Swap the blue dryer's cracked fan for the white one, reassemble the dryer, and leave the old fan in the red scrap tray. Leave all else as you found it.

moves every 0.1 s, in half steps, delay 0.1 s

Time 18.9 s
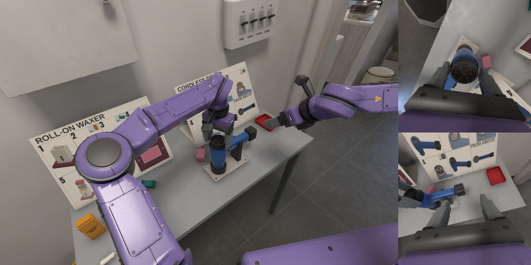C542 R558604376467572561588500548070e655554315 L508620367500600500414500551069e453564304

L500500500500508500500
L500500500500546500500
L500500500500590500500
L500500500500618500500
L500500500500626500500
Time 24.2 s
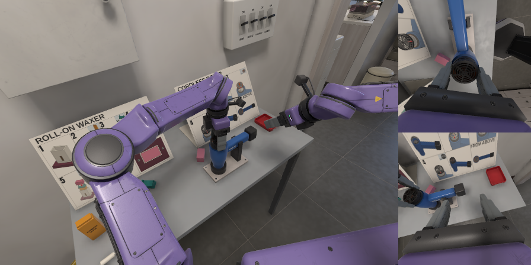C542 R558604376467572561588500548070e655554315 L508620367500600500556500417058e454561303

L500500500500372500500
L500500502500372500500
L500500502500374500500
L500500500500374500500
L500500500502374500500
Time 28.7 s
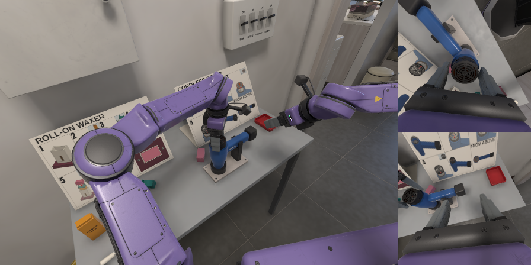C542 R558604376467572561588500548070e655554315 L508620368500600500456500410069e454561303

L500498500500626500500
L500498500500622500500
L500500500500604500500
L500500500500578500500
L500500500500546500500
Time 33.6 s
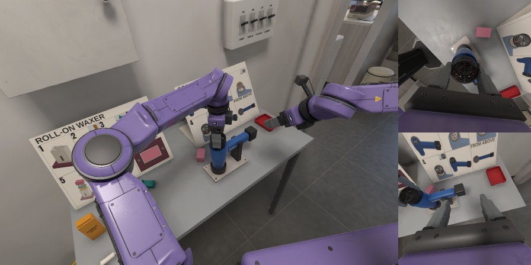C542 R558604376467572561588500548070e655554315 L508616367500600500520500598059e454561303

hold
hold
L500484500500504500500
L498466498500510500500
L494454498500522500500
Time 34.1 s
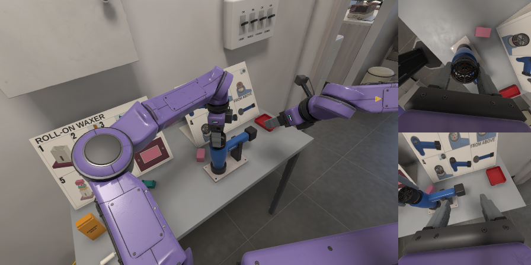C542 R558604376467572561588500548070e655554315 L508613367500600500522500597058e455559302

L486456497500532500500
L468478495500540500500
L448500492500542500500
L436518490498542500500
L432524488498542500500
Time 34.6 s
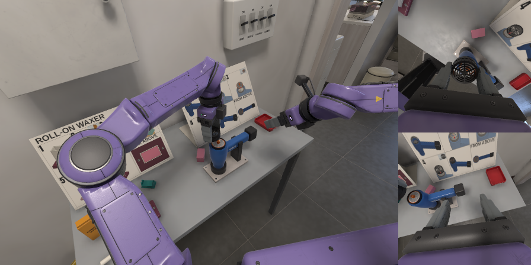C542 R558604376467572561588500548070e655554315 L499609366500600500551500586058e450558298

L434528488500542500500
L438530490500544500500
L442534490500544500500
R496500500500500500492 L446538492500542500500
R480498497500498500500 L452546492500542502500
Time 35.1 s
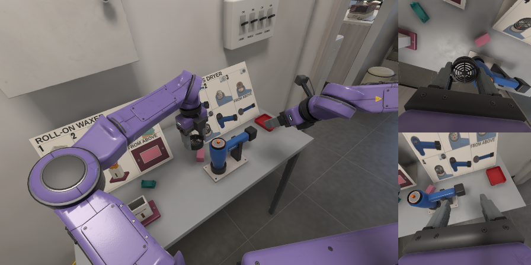C542 R558604376467572561588500548070e655554315 L485617363501600500578500563058e441563292

R460496495500494500500 L458550494500542502500
R430496491500488500500 L464556493500542500500
R406494491500484502500 L468560495500542500500
R390494488502482502500 L470564495500542500500
R384492486502480502500 L472566495500542500500
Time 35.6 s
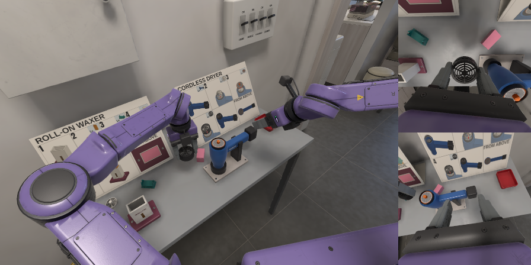C542 R538603373460572557582500557062e643550321 L476632362500600500596500529058e436568289

R383490484502480502500 L476568495500542500500
R383490484502480502500 L478568495500544500500
R384492486502480502500 L478568497502544500500
R388496486502480502500 L478568497502542500500
R412512489502480502500 L486562497500538500500
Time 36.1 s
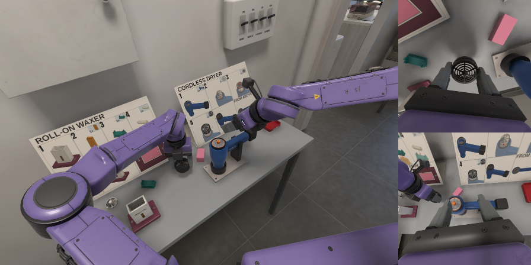C542 R512601370451571551572500569062e622550328 L470648361500600500600500494058e433574288

R440530492502482502500 L492556498500534500500
R472538495502488502500 L498544498500524500500
R490534500502492502500 L502534500500516500500
R498520498 L502524500
L500520500
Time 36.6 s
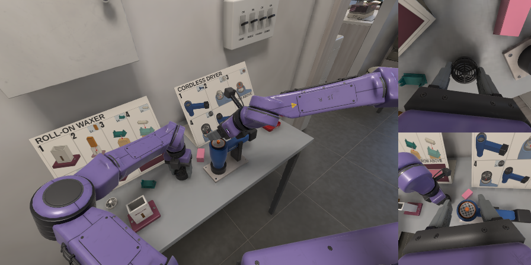C542 R506608369447570548566500575062e617554331 L470658361500600499598500479058e433578290

L500514500
hold
R502500500
hold
hold
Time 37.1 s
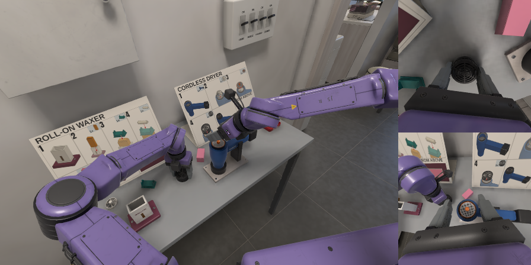C542 R506608369447570548566500575062e617554331 L470659361500600500598500479058e433579290

hold
R500514502500500500464
R502526502
R502534500
R502532500e496504502
R502528500
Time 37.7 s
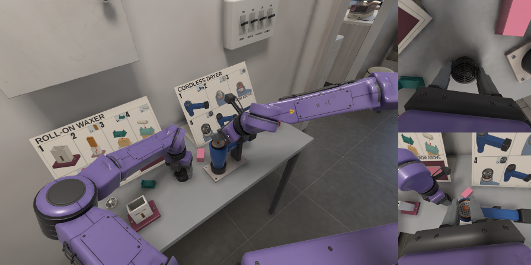C542 R506614369447570548566500575026e616555332 L470659361500600500598500479058e433579290

R500522500 L500500500500502500518
hold
R500506500
hold
R500500500500500500474
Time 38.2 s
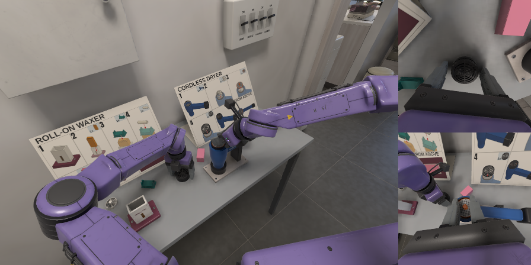C542 R506617369447570548566500575026e616556333 L470659361500600500598500478076e433579290

hold
hold
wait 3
R502480500500502500500 L500480500
R506462500 L500460500502498500500
R532460501500506500500 L498448500504488504500
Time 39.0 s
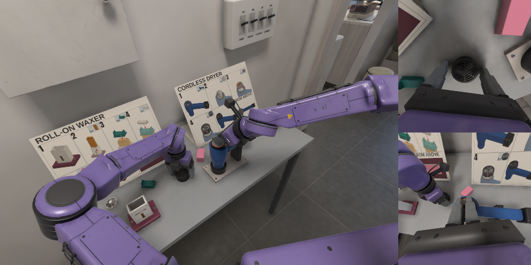C542 R506614369447570548567500574010e616555332 L470656361500600500598500478076e433578289

R560476500500508500500 L496450500508476508500
R588506501500508500500 L490456498510466512500
R604530502500508500500 L480466493510464512500
R608550506500508500500 L466478489510462512500
R606558510498510500500 L455488484511462514486e483502469
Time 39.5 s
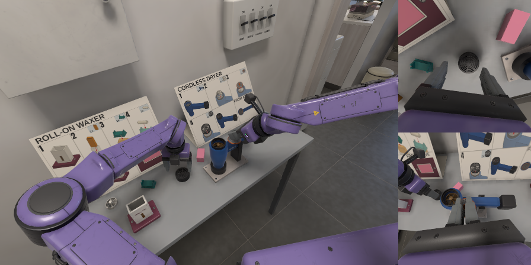C542 R526615370450569551571500570010e633555329 L466646360491599506600509503076e432574285

R599568518498510498500 L449494480511462514500e481508467
R593574527500510498500 L447494478509464514500
R587580535500510498500 L447494480509464514500
R580582543500510500500 L449494480509462514500
R574584545500508500500 L449496480511462514500
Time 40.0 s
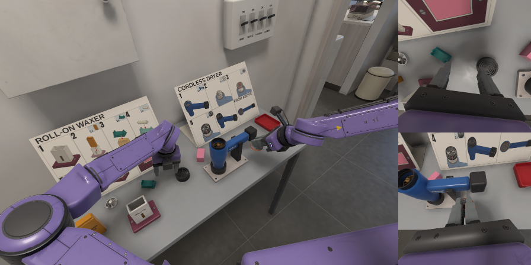C542 R547633377454570555577500564010e649564328 L454645355477597510592518534062e428575277

R568584545500508500500 L447494478511462514500
R555582536500508500500 L447494478511464514500
R537576523500508500500 L447494478510464512500
R520562513 L449494478510462512500
R508548504500504500500 L449494476509462514500
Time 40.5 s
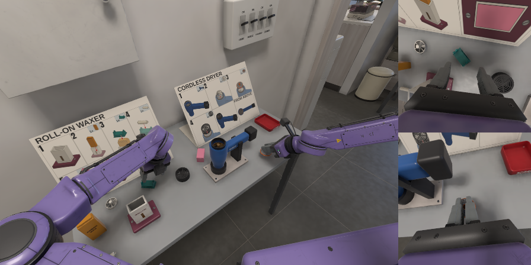C542 R559652385457570557580500560010e654575330 L440643350463592509572523565062e425577270

R502534500 L447494476509462514500
R500524498 L447494476509464514500
R500514500 L449492478511462514500
R500506500500500500515 L449494476511462514500
L449494476511462514500
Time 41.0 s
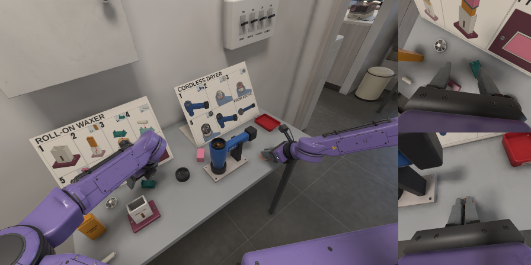C542 R559656385458570558581500559012e653578331 L429642344451587505549523584062e424578266

L449494476509462514500
L449492476509462514500
L449492476509464514500
L449494474509464514500
L449492474511462514500
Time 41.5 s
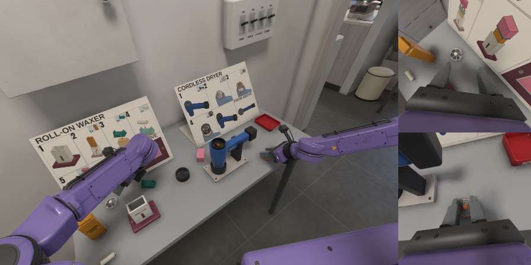C542 R559657385458570557581500559025e653578331 L417641339442581495519519596062e423580263

L451494474511462514500
L451494476511462514500
L451494476509462514500
L453494476509462514500
L461504479509464514500
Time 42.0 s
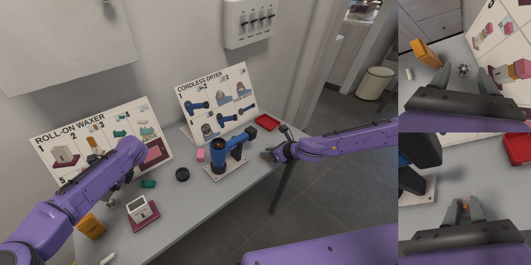C542 R559656385458570558581500559025e653578331 L405639333437575483486511599062e422581261

L471514481511464514500
L482524487510466512500
L492530494508472510500
L498530498506480506500
L500524498504488504500
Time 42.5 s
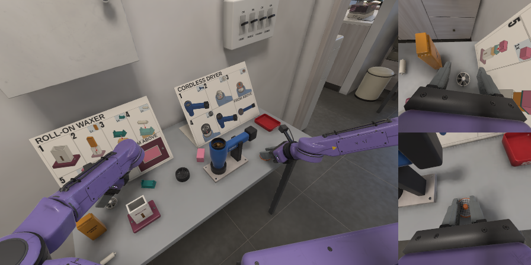C542 R559657385458570558581500559025e653578331 L401645330435571472461501592062e423581266

L502514500
hold
L500500500
hold
hold
hold
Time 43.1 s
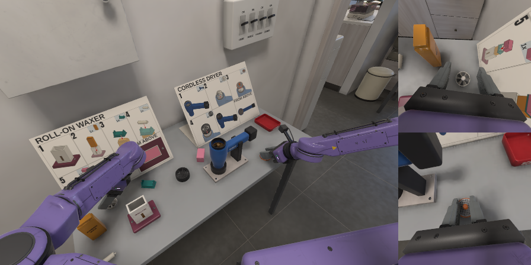C542 R559656385458570558581500559025e653578331 L401646330435571471460500591062e423581267

hold
R500478500
R498454498
R484426489500496500500
R469412479500492498500
R445408464500490498500
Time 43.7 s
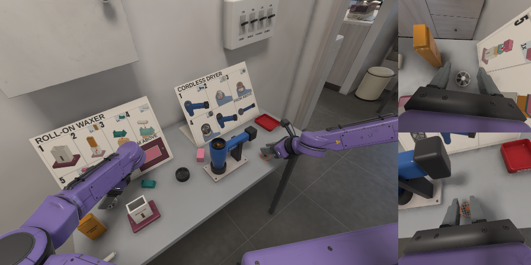C542 R557645383457570557580500561025e653571329 L401646330435571471460500592062e423581267

R430412453500492500536
R420418451500492500500
R416418455500492500500
R411420463500490500500
R409420471500490500500
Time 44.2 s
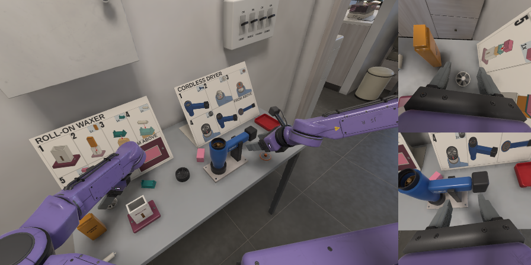C542 R538625372453570554575500566061e642559328 L401646330435571471460500592062e423581267

R405422480500490500500
R400424488500490500500
R398426494498490500500
R402432498498490500500e422478501
R416456499500492502500e432488503
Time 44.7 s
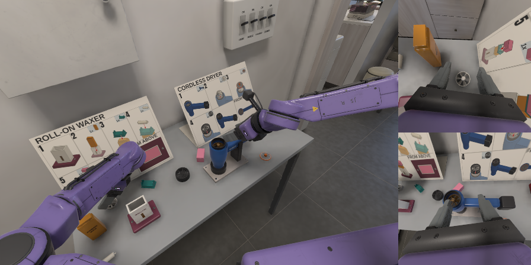C542 R515607369450571549570500572061e624552329 L401646330435571471460500592062e423581267

R434486498502492502500
R464514499
R486526501500496500500
R500522502
hold
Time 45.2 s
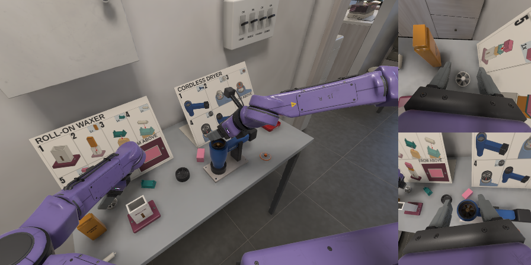C542 R506608369448571547567500574061e616553331 L401646330435571471460500592062e423581267

hold
hold
hold
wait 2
R500518500500500500460 L504512502500500500464
R500536500500500500460 L504524506
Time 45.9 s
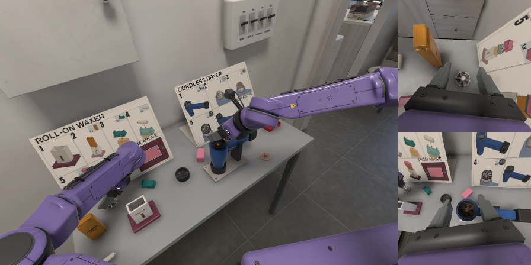C542 R506609369448571547567500574044e616553331 L401647330435571471460500592045e423581267

R498548500500500500475 L504534508
R500544500 L504532508
R500538500 L502528502
R500530498 L502522500
R500518498
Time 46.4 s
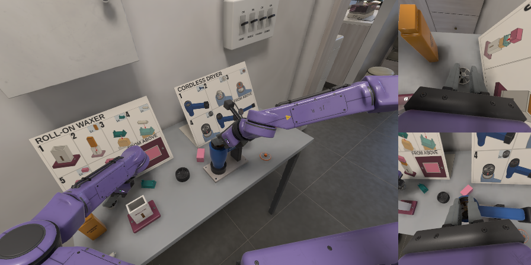C542 R506620369448571547567500574019e615556333 L402654331435571471460500591026e424583270

hold
R502502500 L500500500
R502500500500500500481 L500500500500500500474
hold
hold
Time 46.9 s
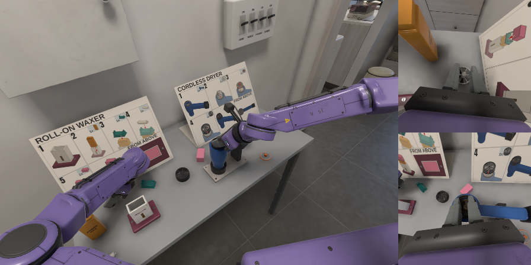C542 R506620369447571547567500574010e615556333 L402655331435571471460500592011e424583271

R500500500
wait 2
R500478500 L500480498
R500456500 L500458500500502500500
R504428502500504500500 L502436502500512500500
R512420508500508500500 L508430504500522500500
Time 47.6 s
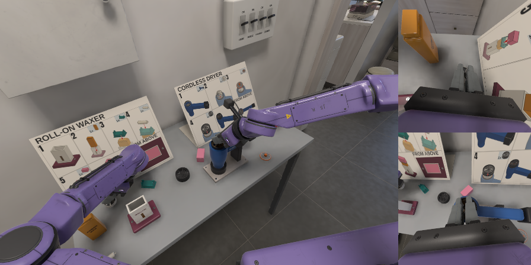C542 R506613369448571547567500574010e616554332 L402648331435571473462500593011e423582268

R539442537500514500500 L526438513500532502500
R566480566500518500500 L547452522500538502500
R585512589500520500500 L567464528500542502500
R591524593500520500500 L577470533500542500500
R591526591500520500500 L579472533498542500500
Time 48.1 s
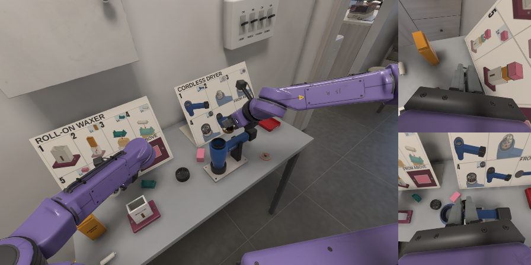C542 R520608384455571554577500564010e625554331 L413637336429570494492500600011e423579263

R591524587502520500500 L579472531500542500500
R589528587502520500500e536518501 L579472531500542498500
R589532587500520500500e532520503 L581472531500542498500
R589536589500520500500e526524507 L581472531500542500500
R589538587500520500500 L581472531500542500500
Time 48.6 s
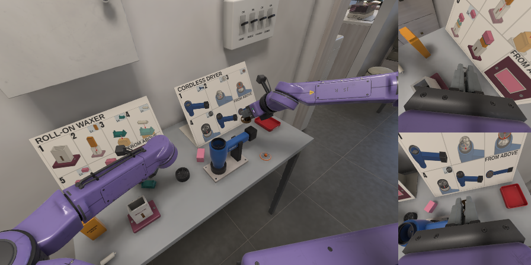C542 R541615405464571561586501551010e633559332 L432630344432571518526500597011e424575265

R587544585500520500500 L581472531500542500500
R585546583500520500500 L581472531500542498500
R585550583502520498500 L583474531500544498500
R585550583502518498500 L583474531500544498500
R585550583502518500500 L583474531500542500500
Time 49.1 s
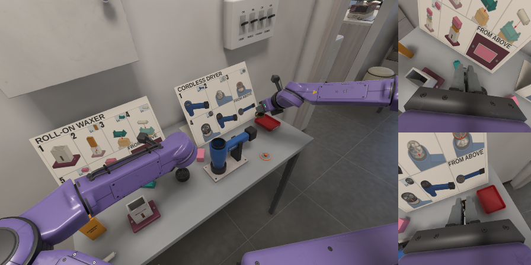C542 R562627425474571566593500537010e637567335 L451624351442571541558500582011e427571269

R581550581500520500500 L583472531500542500500
R570556567500520500500 L585472531500542498500
R550560548500516500500 L585472529500544498500
R527554525502512500500 L585472529500544498500
R510542510502508500500 L585472529500544498500
